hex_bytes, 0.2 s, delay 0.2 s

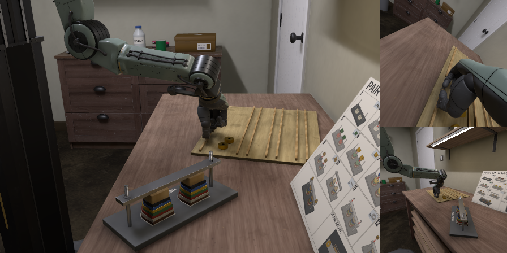R 50 437 1074, 0 100 0, 28 0 96, 2, tips 22 39 129, 24 68 130, 8 52 87, -13 48 78. Base. Camera 452, -1 35 94, 100 2 0

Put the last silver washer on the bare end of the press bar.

8018007BD800800800FFF800800800800800800800800800800800800800800800
